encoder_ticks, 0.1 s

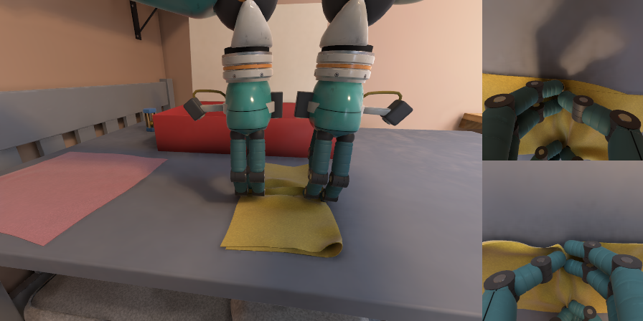R joints 119 49 -99 104 -83 64 78, 470 -57 814, 0 6 -100, -100 0 0, 0, tips 0 -5 140, 12 10 143, -12 8 143. L joints 111 46 -88 104 -90 73 81, 466 35 814, 1 -5 -100, 100 0 1, 0, tips 0 4 139, 12 -8 142, -12 -7 142. Torso joints 402. Base. Head 8 22. Camera 190 13 967, 92 13 -37, 14 -99 0
3396,2608,920,3236,1102,2778,2934,0,0,-5,140,12,10,143,-12,8,143,3307,2573,1050,3226,1028,2877,2970,0,0,4,139,12,-8,142,-12,-7,142,402,0,0,2048,2138,2298

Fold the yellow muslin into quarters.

3392,2604,919,3227,1100,2777,2929,0,0,-5,141,12,7,144,-12,7,143,3303,2570,1048,3217,1025,2874,2964,0,0,7,142,12,-8,144,-12,-7,144,402,0,0,2048,2138,2298
